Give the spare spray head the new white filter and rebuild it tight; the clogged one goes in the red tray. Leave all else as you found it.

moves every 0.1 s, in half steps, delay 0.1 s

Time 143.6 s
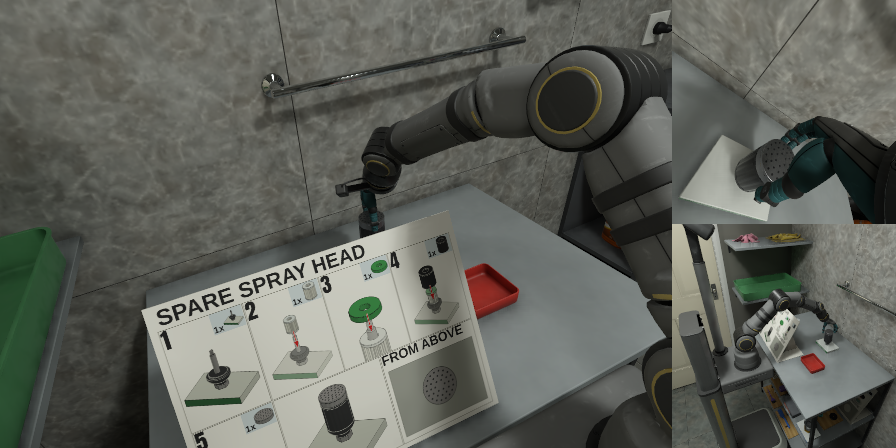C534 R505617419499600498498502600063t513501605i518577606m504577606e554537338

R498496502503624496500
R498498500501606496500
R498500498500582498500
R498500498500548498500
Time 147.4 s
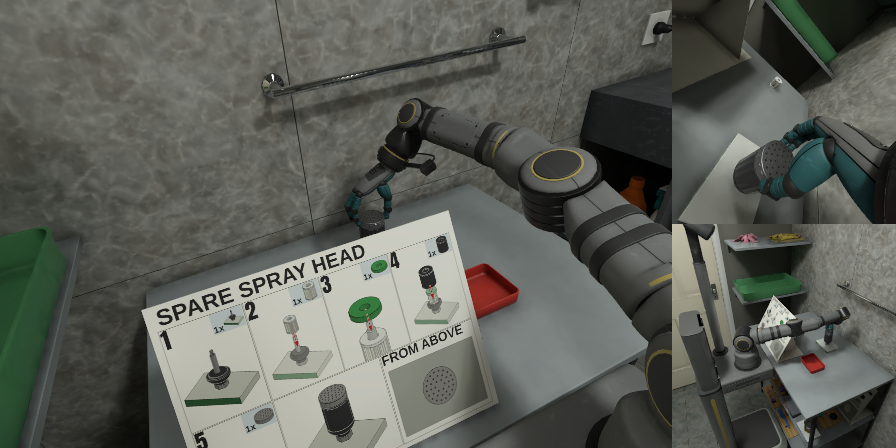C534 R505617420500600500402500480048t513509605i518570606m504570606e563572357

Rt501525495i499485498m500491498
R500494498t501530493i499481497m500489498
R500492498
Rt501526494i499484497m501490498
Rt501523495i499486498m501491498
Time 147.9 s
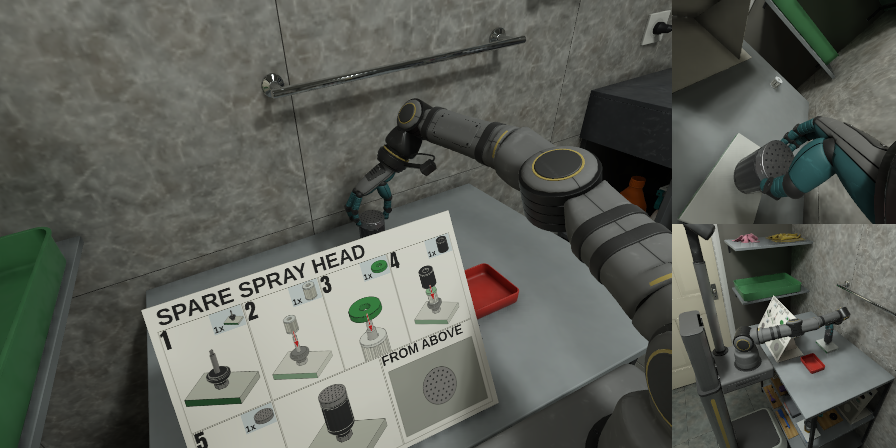C534 R505617420500600500402500480047t512510604i518569605m503569605e563572357

Rt501520497i499488499m501493499
Rt500516498i500491499m500494499
Rt500514498i500492499m500495499
Rt500508500i500496500m500497500
Rt500501500i500499500m500499500
R500492498500502500500t500499500i500501500m500501500
Ri500501500m500501500
R502496500500508500500t500499500i499502500m500502500
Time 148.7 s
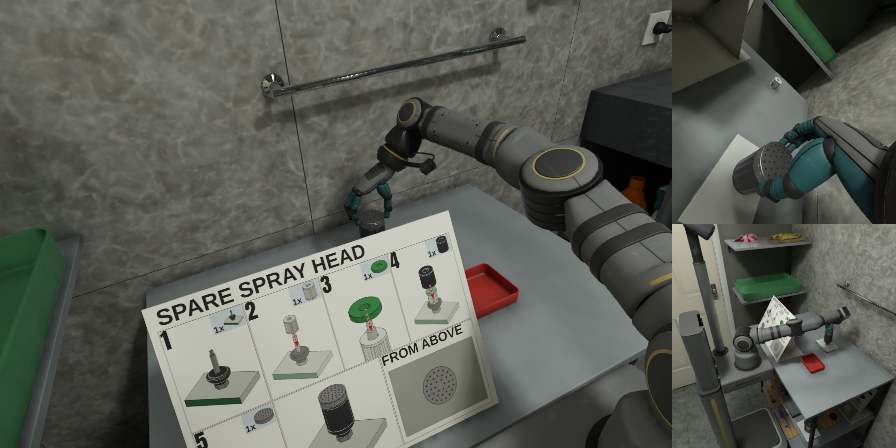C534 R505617419500600500402500481052t513507605i518571605m503571606e563572357

R502500500500522500500t500499500i499503500m500503500
R502500500500546500500t500492500i500507500m500508500e578468497
R500500498500580500500t500494500m500506500
R500498498502606500500t500496500i500503500m500503500
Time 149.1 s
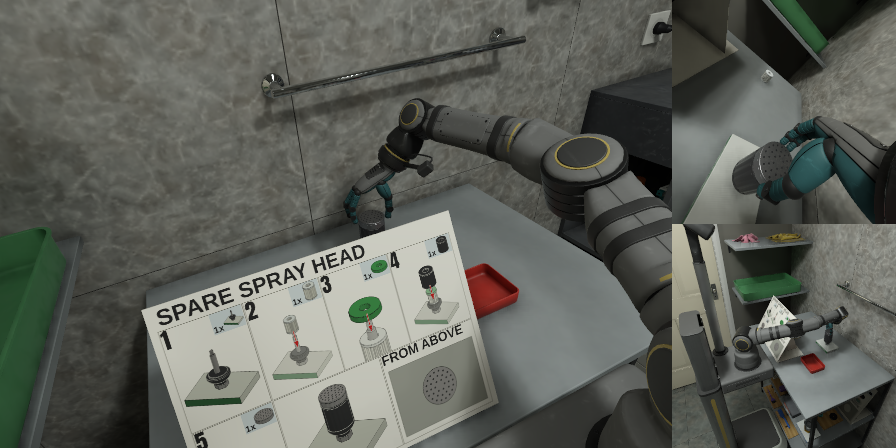C534 R505617420501600500400501498061t513503605i518576605m503576606e569569357

R501500496502620500500
R501502496500624500500t500501500
R500504498500626502500
R500500500500626502500
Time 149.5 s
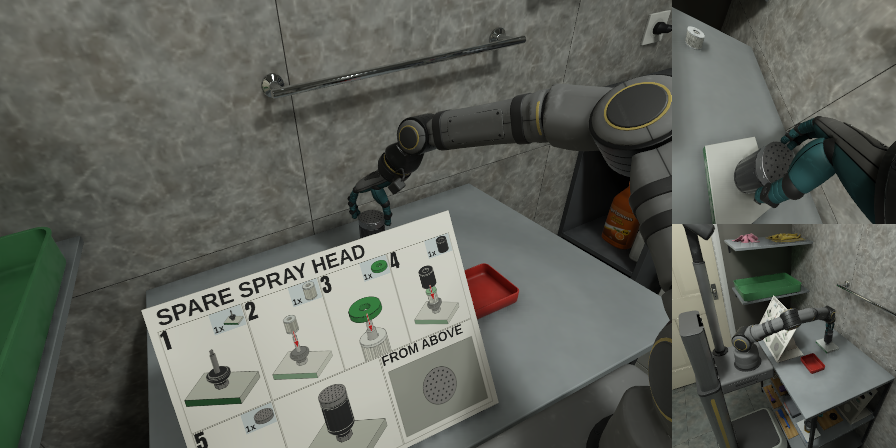C534 R505617419502600499422502563064t512501605i518577605m503577606e578551350

R500494502502626502500
R499490504504626501500e374468443
R499490504504628499500e391502465
R499492506505628497500
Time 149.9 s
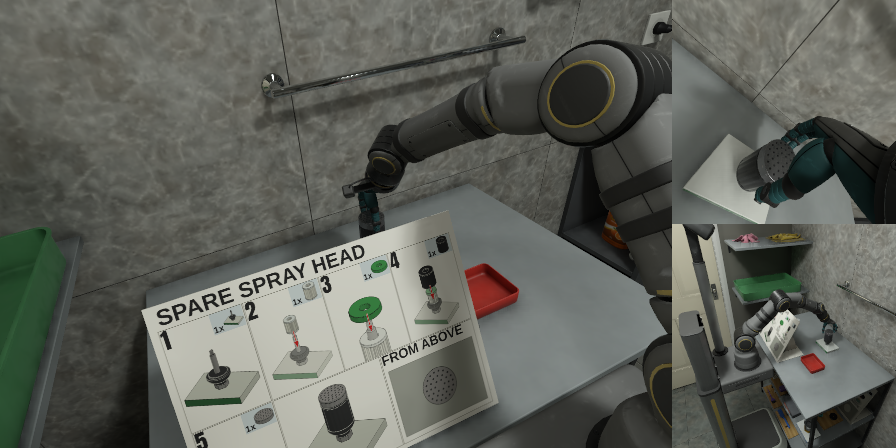C534 R505617419499600498486502599064t512501605i517577605m503577606e557537339

R499494504503628496500
R498496502503616496500
R498500500500596498500
R498500498500568498500
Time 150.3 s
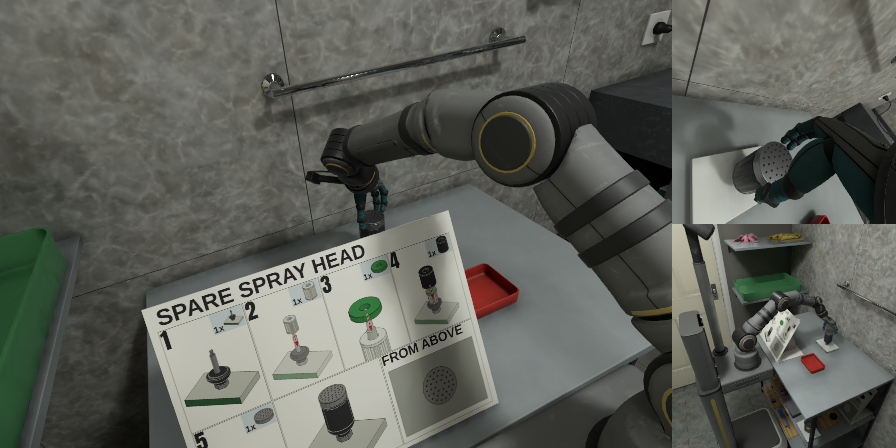C534 R505616420499600500556501583064t512501605i517577605m503577606e542544338

R500500498498538498500
hold
hold
R502500500500500500500
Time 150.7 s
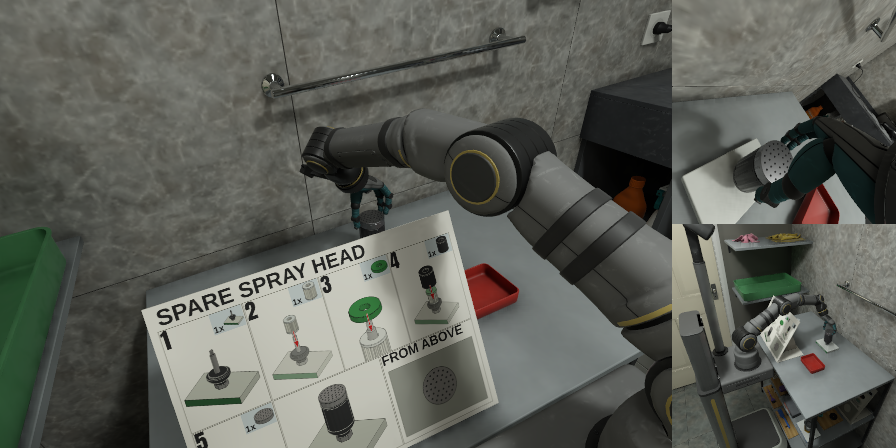C534 R504616420500600500574500567064t512501605i517577605m503577606e536554341

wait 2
R502500500t500504500i500495500m500496500
Rt500510500i500490500m500490500
R502502500t500505500i500497500m500499499
Rt501518499i500490500m500496499
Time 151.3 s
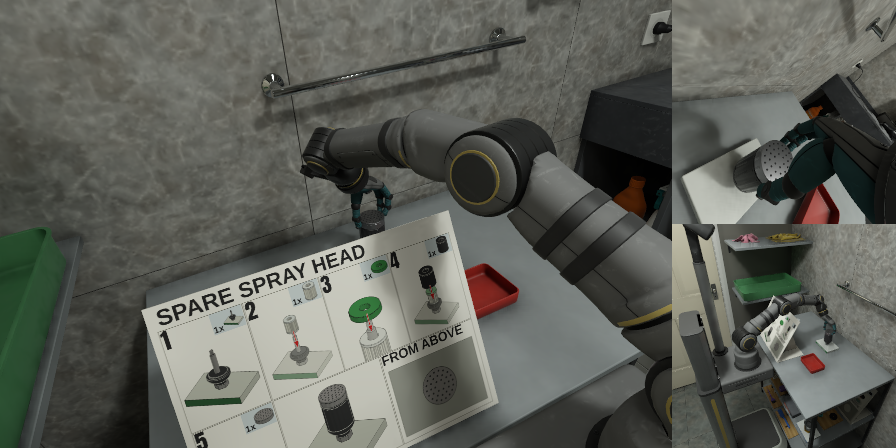C534 R505617420500600500574500567053t513507605i518573605m503572606e536554341

Rt502531494i500480498m500492498
R500498500500498500500t504540488i499472495m500487498
R502498500500486500500
R502498500502466500500t504541484i499468491m501482496
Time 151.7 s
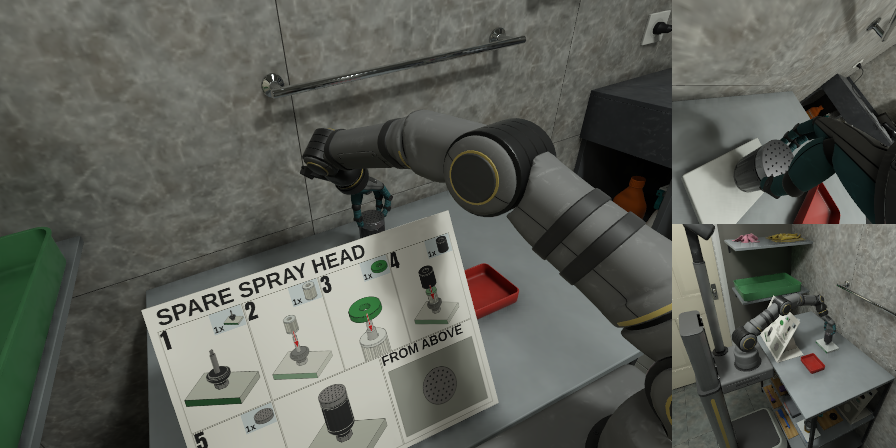C534 R504617420500600500573500568047t513512605i518571606m503571605e536554341

R504496501502432500500t503537487i499471493m501484497
R504494501500402500500t502531491i499476496m501487498
R502494498500382500500t501524495i498483498m501491499
R502494498500376500500t500517497i499488499m501495499e589442495
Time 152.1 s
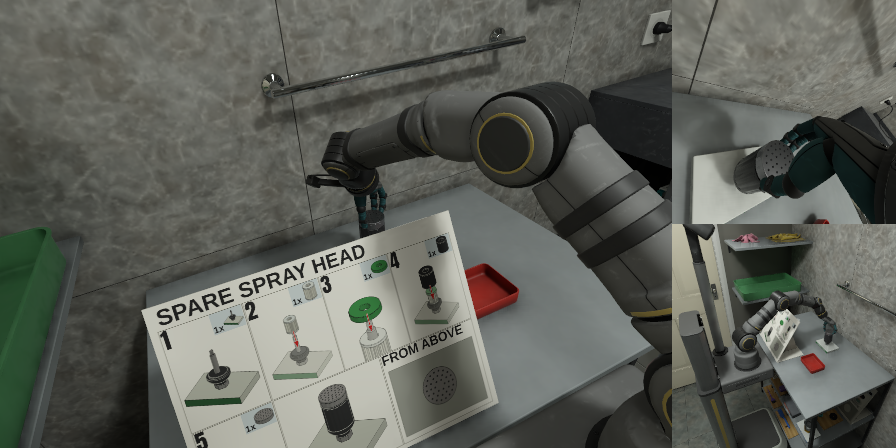C534 R504617420500600500539500592046t513511605i518569605m502569605e541544338

R502496498500374500500t500512498i500491499m501496499
R502498498498374500500t499509499i500492499m501497499
R502500498498374500500t499506499i500494499m501497499
R500498500500374502500t499508499i499492499
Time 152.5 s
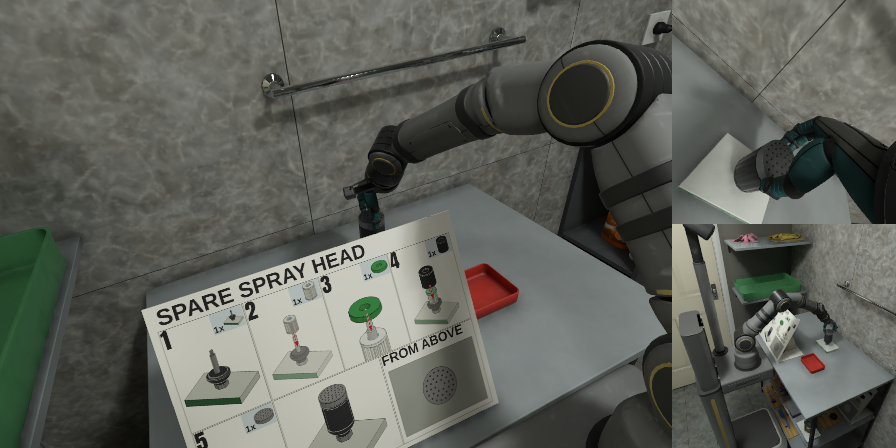C534 R505617419502600499465501594048t512510604i518571605m503570605e557537339

R502494500499374504500t501513498i499488499m501494499
R504492503499372504500t502521497i499484499m501492499
R503492505499372504500t503524496i499483498m501491498
R503492505499376504500i499485498
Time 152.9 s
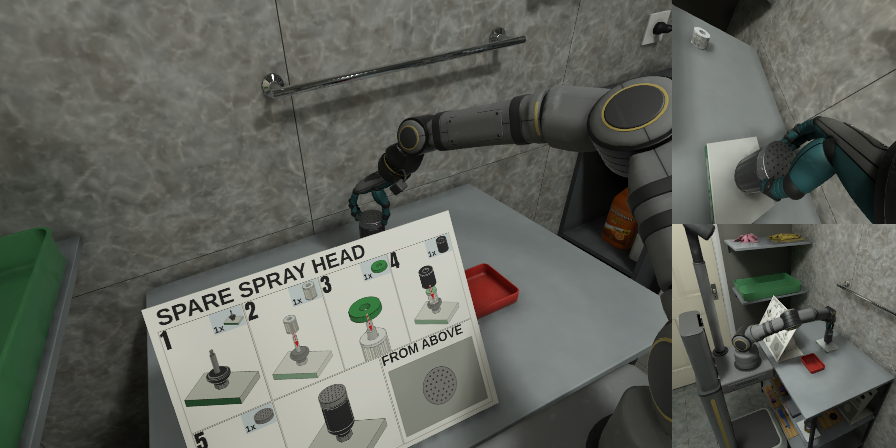C534 R505617419502600500410502544047t512510604i518569605m503569605e577551350

R502492502499394504500t501522496i499486498m501494498
R502494500499418504500t499520497i499488499m500495499
R502494498500452502500t498518497i499489499m500496499
Rt497517498
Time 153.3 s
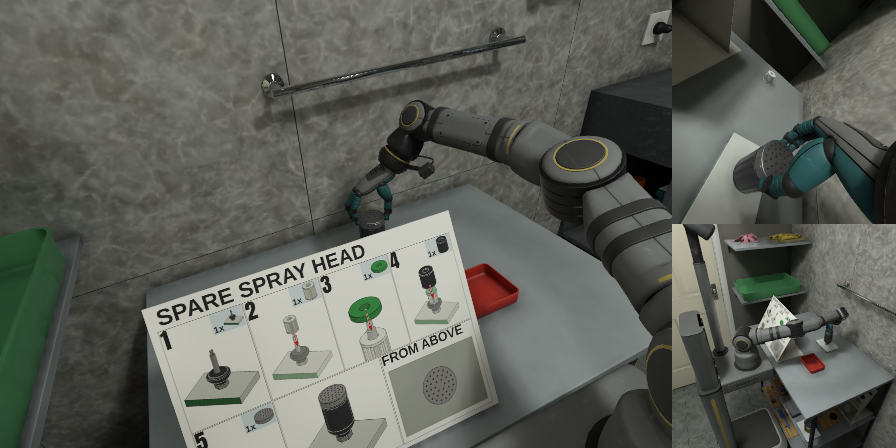C534 R505617420500600500401500485046t515510604i518569605m503569605e569569357

R500494500500494500500t497516498
Rm501495499
Rt498517498
Rt498519497i500488499
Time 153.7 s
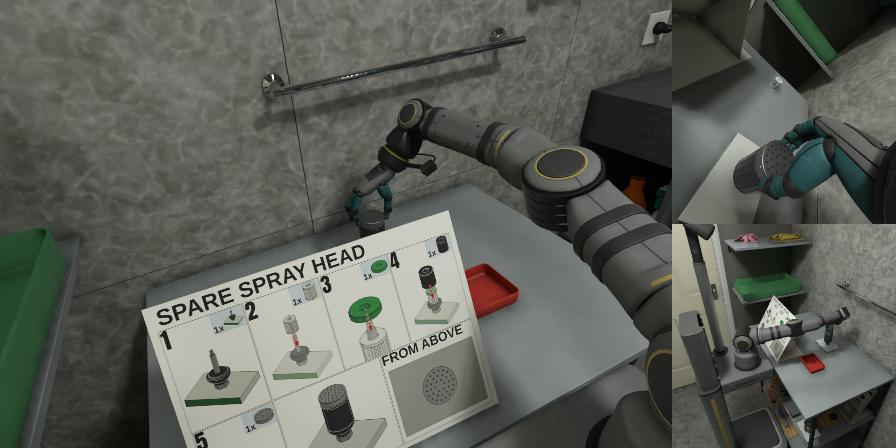C534 R505617420500600500402500480047t514510605i518569605m503569605e564572357

Rt499514498i500491499m500496499
Rt500505500i500497500m500499500
R500494500500502500500t500499500i499501500m500501500
Rt500499500i499501500m500501500
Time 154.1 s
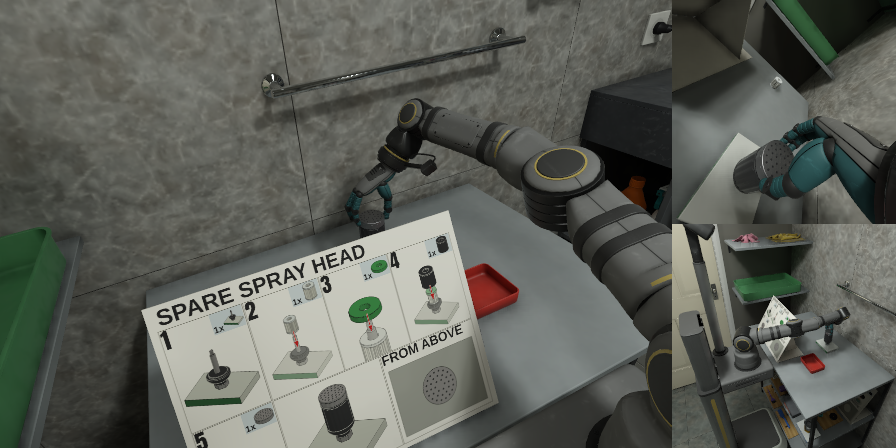C534 R505617420500600500402500480048t514509605i519570606m503570606e564572357

R500494500500504500500t500498500i499502500m500502500
R500496500500516500500t500498500i500502500m500502500
R500498500500534500500t500494500i500506500m500506500
R500498500500568500500t499493500i500506500e589450491
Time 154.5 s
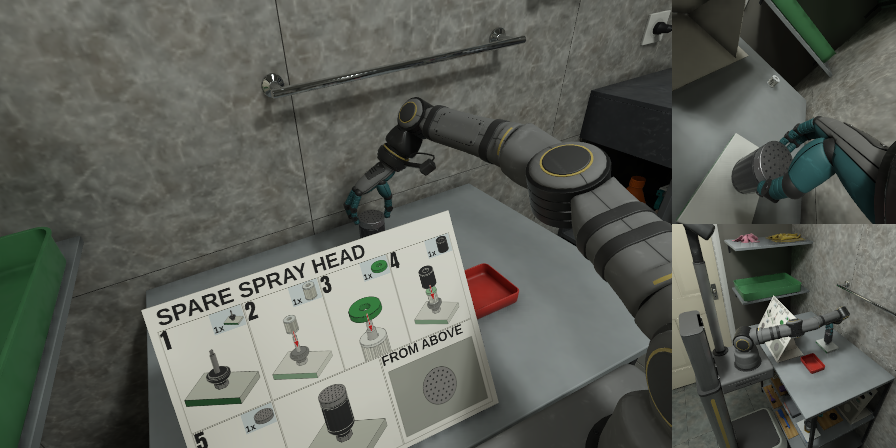C534 R505617420500600501401500485054t514506605i518573606m503572606e565571357

R500498498500598500500t499495500i500504500
R501500496500618502500t499498500
R501502494500624502500
R501504496500626502500t500501500
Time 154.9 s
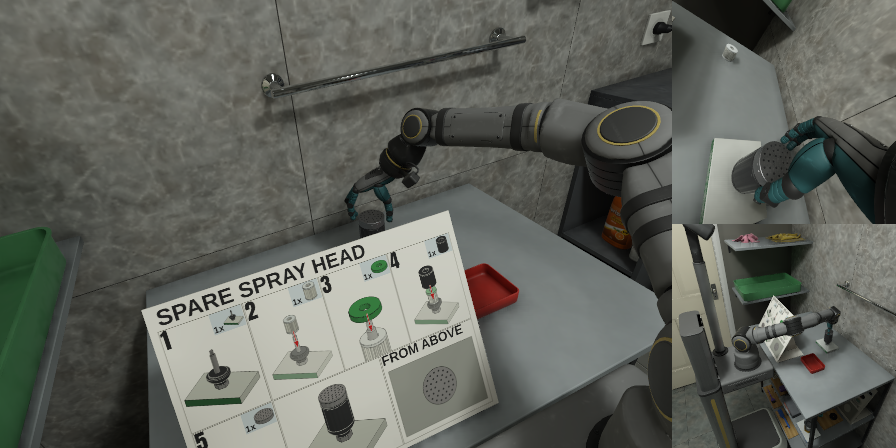C534 R505617420501600500409501541064t513501605i518577606m503577606e579559354

R500502500500626500500
R500496502502626502500
R499490504504626501500e372454437
R499488504504626501500
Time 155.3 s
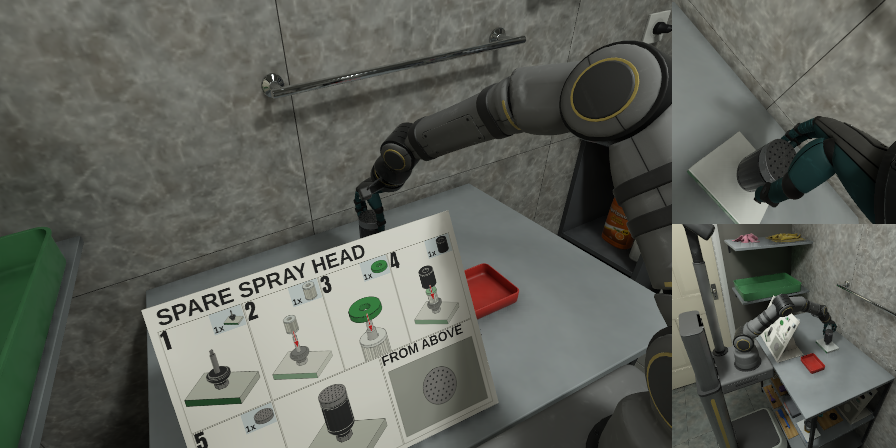C534 R505618419500600498461502592063t513501605i518577606m503577606e564539342

R499490506504626499500
R499494506502628498500
R498496502503624496500
R498498500501606496500
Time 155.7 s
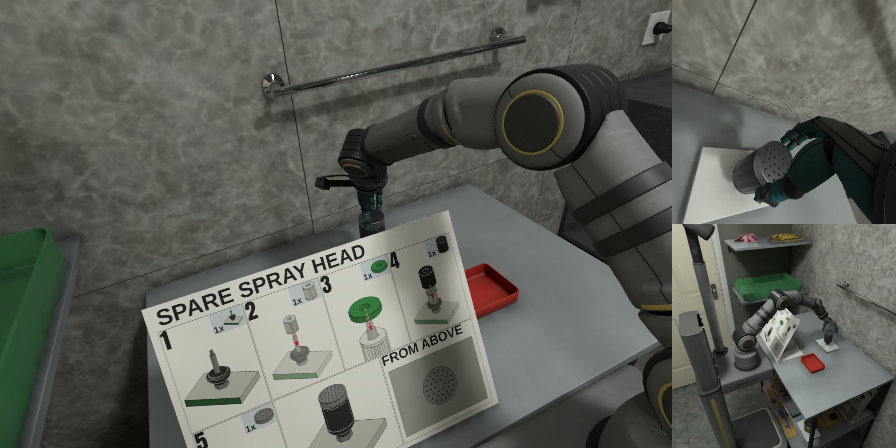C534 R505617420499600499535501594063t513501605i518577606m503577606e547540337

R498500498500582498500
R498500498500548498500
hold
R500500498500506498500
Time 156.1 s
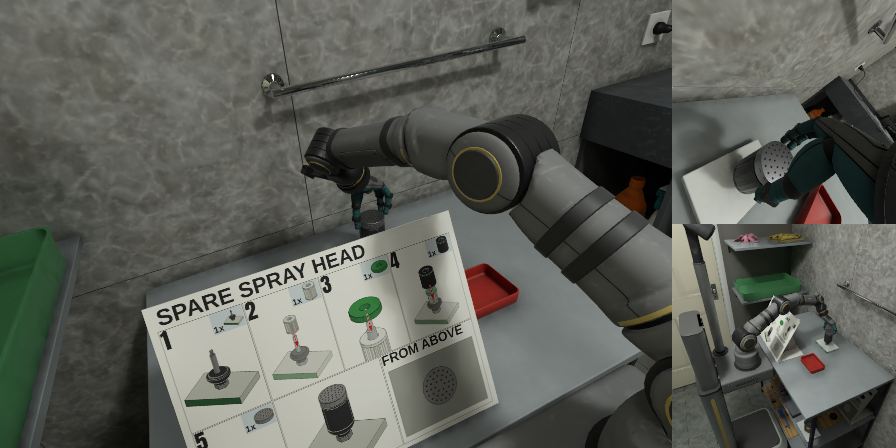C534 R504617420499600500573500568063t513501605i518577606m503577606e537553340

hold
hold
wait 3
R502502502
hold
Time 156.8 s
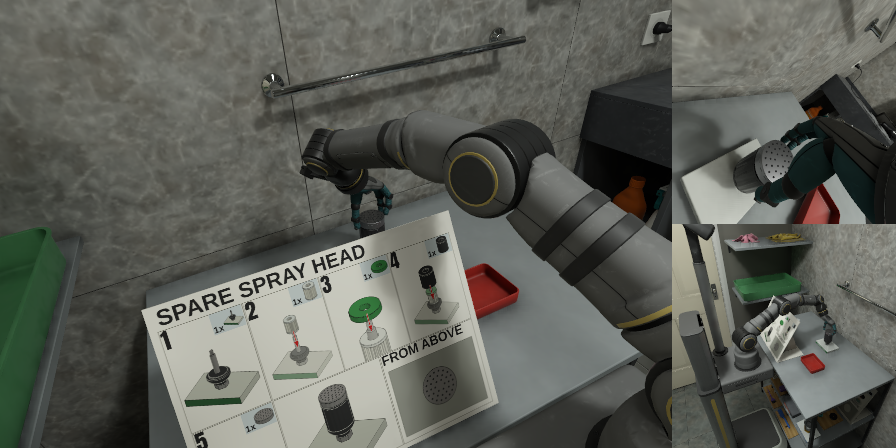C534 R504617420500600500574500567063t513501605i518577606m503577606e536554340

hold
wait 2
Rt500505500i500496500m500495500
R502496500t500510500i500490500m500490500
Rt500505500i500498500m500498499
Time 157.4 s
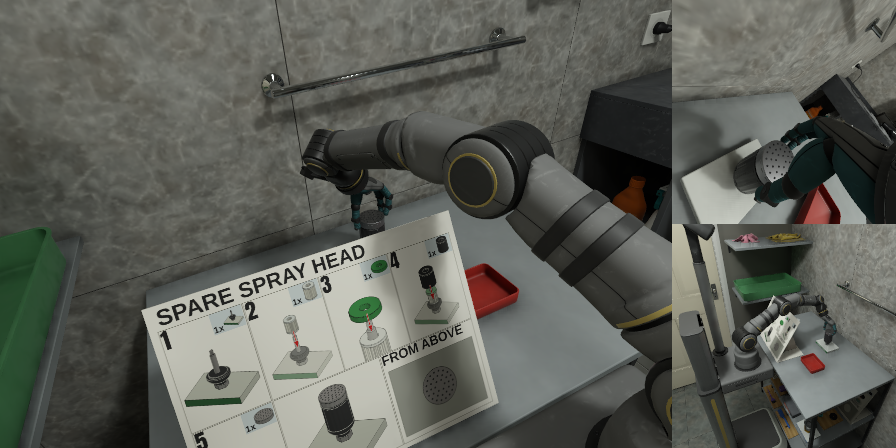C534 R504617420500600500574500567062t513502605i518577606m503576606e536554341

Rt501519498i500489499m500494498
Rt502533493i499479497m500490498
R502498500500498500500t504542486i499472494m500485497
R502496500500486500500
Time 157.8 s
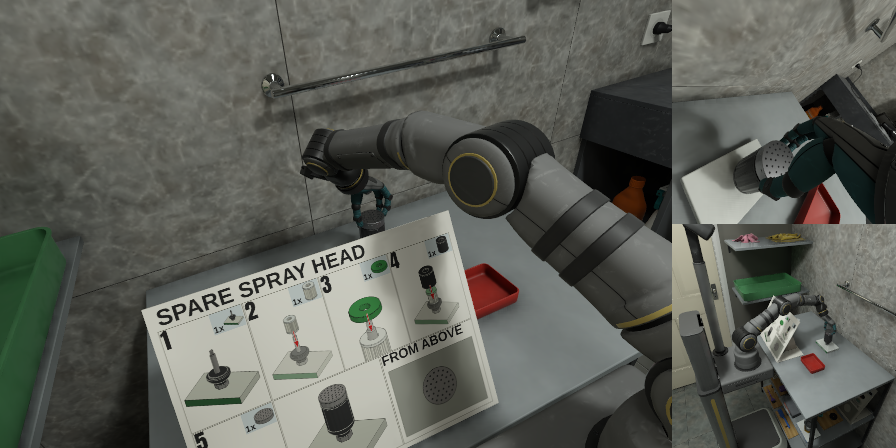C534 R504617420500600500574500567048t513511605i518571605m503571605e536554340

R502496500500466502500i499471493m501483496
R502496500500432502500t502534489i500475495m501485497
R504494501500402502500t501527493i500480497m501489498e567418482
R502496500500382500500t500520496i500486498m501492499
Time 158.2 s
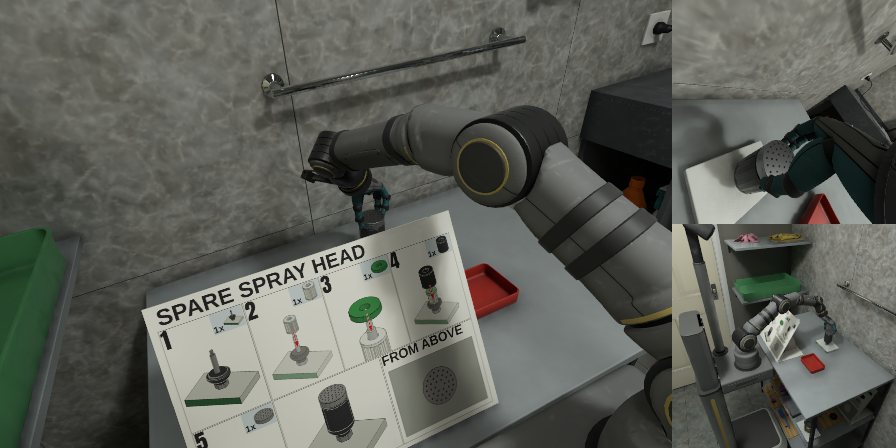C534 R504617420500600500561500579046t513511605i517570605m503569605e538548339

R502496498498376500500t500515498i500491499m501494499
R502496498498374500500t500511499i500493500m500496500
R502498498498374502500t500509500i500495500m500497500
R502500498500372502500t500507500i500496500
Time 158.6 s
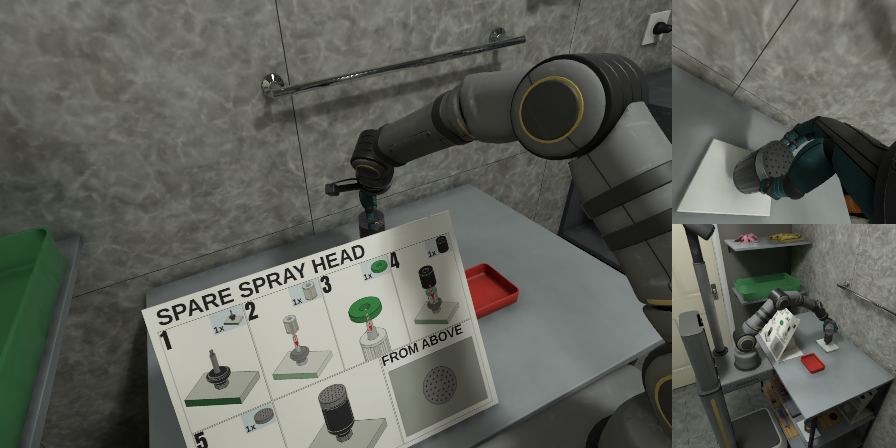C534 R505617420501600499494501600048t513509604i518570605m503569605e552538337

R502500500500372502500t500511499i500493499m500495499
R502496500500372502500t501517498i500488499m500493499
R504494503499374504500t502527494i499482498m501490498
R503494505497374504500t503529493i499481497m501489498
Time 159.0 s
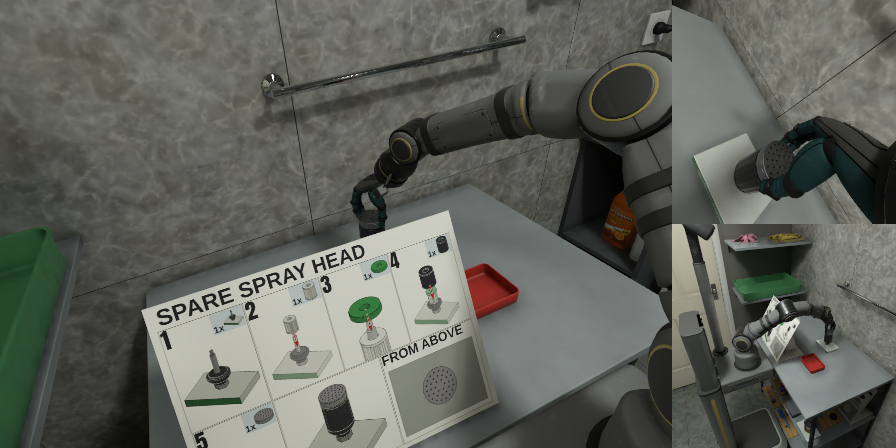C534 R505617419502600500426502568047t512510605i518570605m503569605e573546347

R503494505497376504500t502529493m501490498
R502494502497394504500t501527494i500483498m500491498
R502496500497418504500t498524495i500485498m500493498
R502496498500450502500t497519497i500488499m500494499
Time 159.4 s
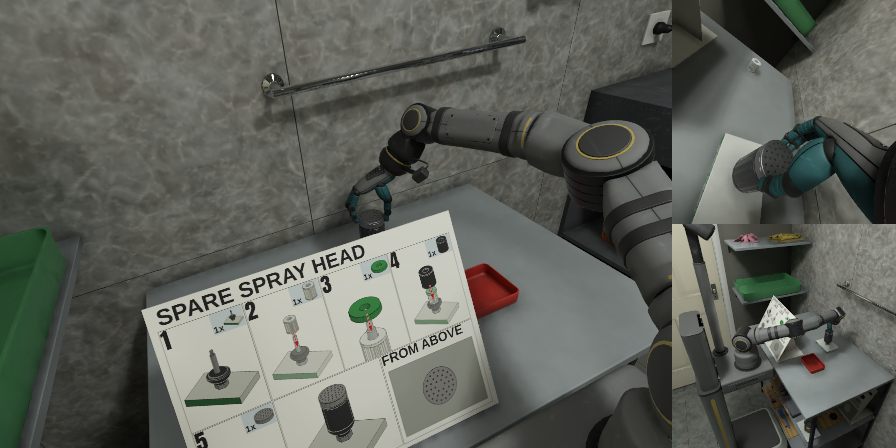C534 R505617420501600500400501502046t515510605i518569605m504568605e573567356

Rt496514498i499491499m500495499
Rt496511498i499493499m500496499
Rt496510499i499494500m500497499
Rt497511499i500492500m500496499
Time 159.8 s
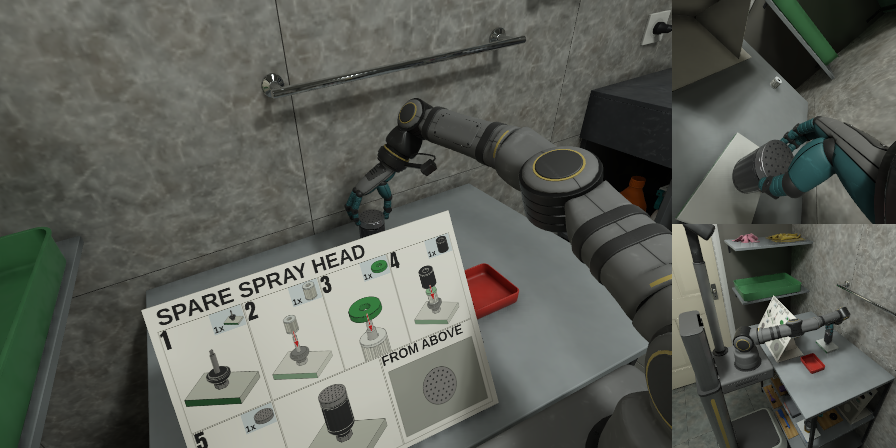C534 R505617420500600501402500480047t514510605i518570605m503569606e563572357

Rt498510499i500493500
R500496500498502500500t500504500i500497500m500498500
Rt501500500i500501500m500501500
Rt500499500
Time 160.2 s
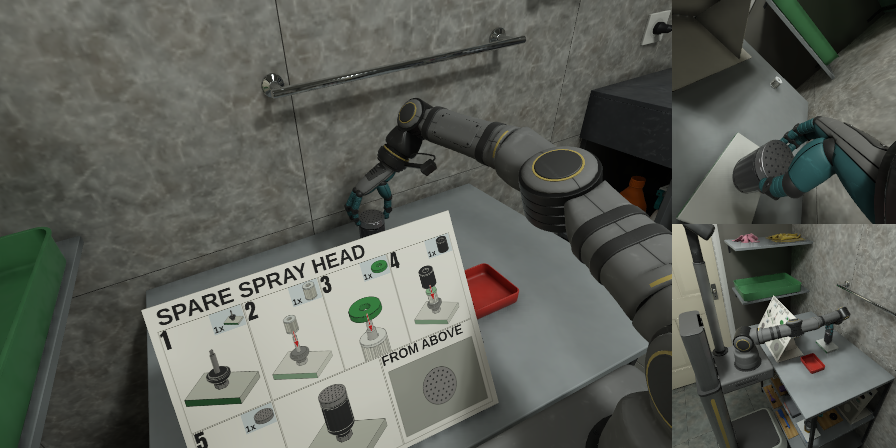C534 R505617420500600500402500480048t514509605i518571606m503570606e563572357

R500498500500504500500t500498500i500502500m500502500
R500498500500516500500t500498500i500503500m500502500
R502498500500534500500t499494500i499506500m500506500
R502498500500568500500t499492500e595448492
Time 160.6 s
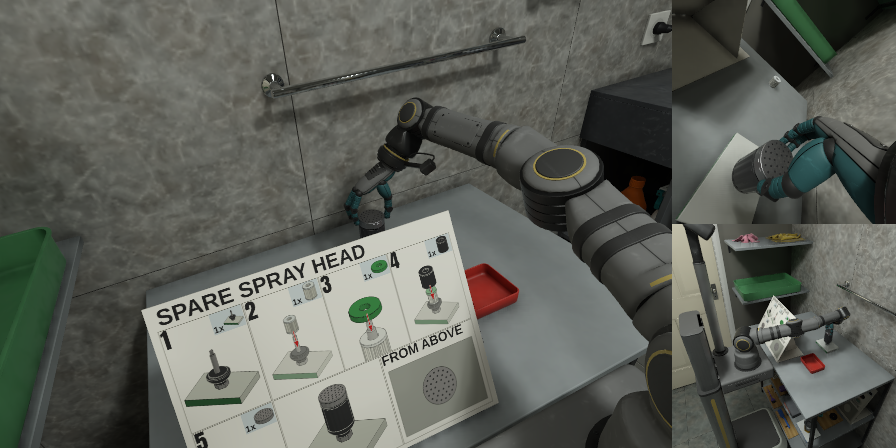C534 R505617420500600500401500483053t514507605i518573606m503572606e564571357

R500498498500598500500t499495500i499502500
R501500496500618502500
R499502494500624502500t499501500
R501504496500626502500
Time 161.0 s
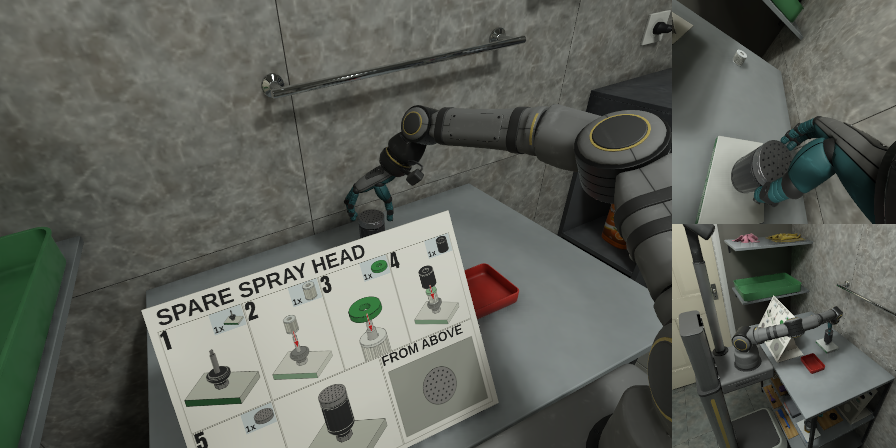C534 R505617420501600500405501532064t513501605i517577606m503577606e578559354

R498502498500626500500
R500496502502626500500
R499490504504626501500e372454437
R501488506504626501500
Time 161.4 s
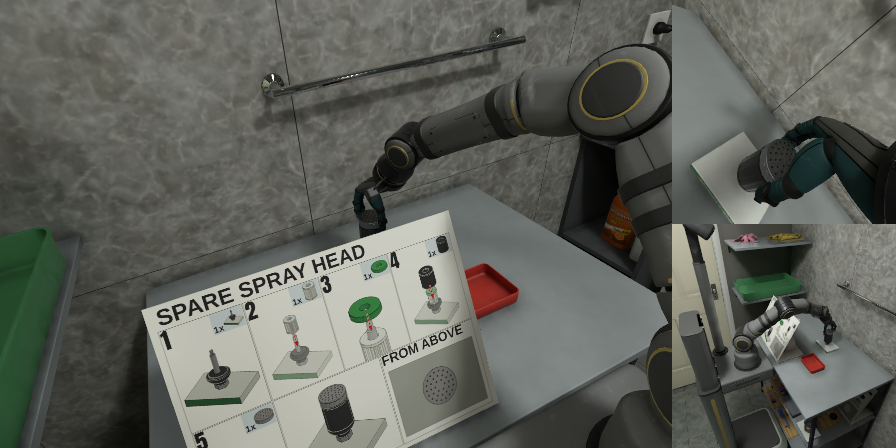C534 R505618419501600498453502588063t513501605i517577606m503577606e564539342

R501490506504626499500
R499494506503628496500
R498496502501624496500
R496498499501606496500
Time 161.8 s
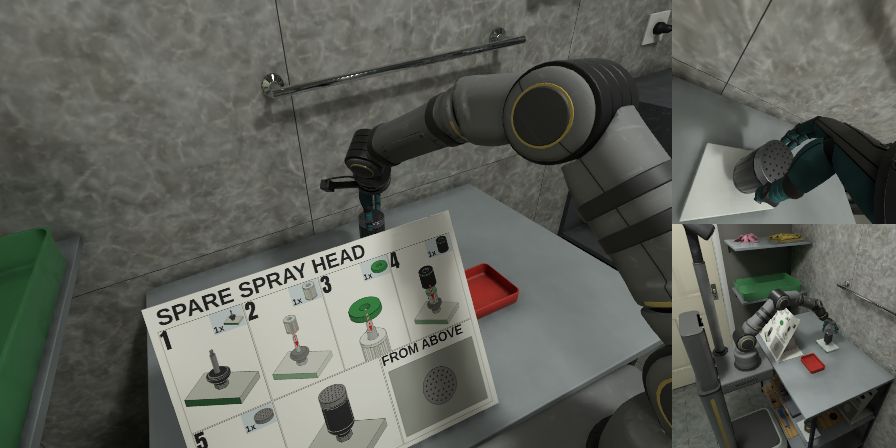C534 R505617420499600499526501596063t513501605i517577606m503577606e547540337

R498500498500582498500
R498500498500548498500
R500500498500522498500
hold
